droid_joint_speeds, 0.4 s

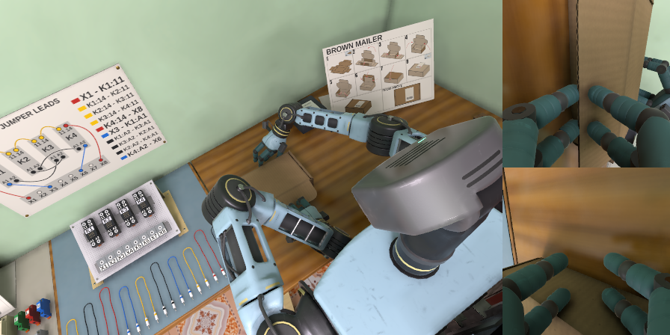R joints 70 13 -72 43 -81 66 -70, 625 -24 52, 7 59 -81, 2 -81 -59, 30, tips 19 -23 131, 19 23 131, -19 23 131, -19 -23 131. L joints 99 -6 -132 125 -150 96 144, 394 -2 60, 86 -4 -51, 51 -3 86, 5, tips 19 9 131, 19 -12 133, -19 -12 133, -19 9 130. Torso joints 662. Base. Camera 3 222 888, 59 -18 -79, -50 -85 -18

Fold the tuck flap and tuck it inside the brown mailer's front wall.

[0.00, 0.01, 0.00, 0.03, 0.00, 0.00, 0.01, 0.73, 0.000, 0.000, 0.000, 0.000, 0.000, 0.000, 0.000, 0.002, 0.003, 0.000, 0.000, 0.000, 0.02, 0.09, 0.07, 0.00, 0.10, -0.15, -0.11, 1.00, 0.000, 0.000, 0.000, 0.000, -0.006, 0.002, 0.000, -0.006, 0.001, 0.000, 0.001, -0.002, 0.000, 0.000, 0.000, 0.000]
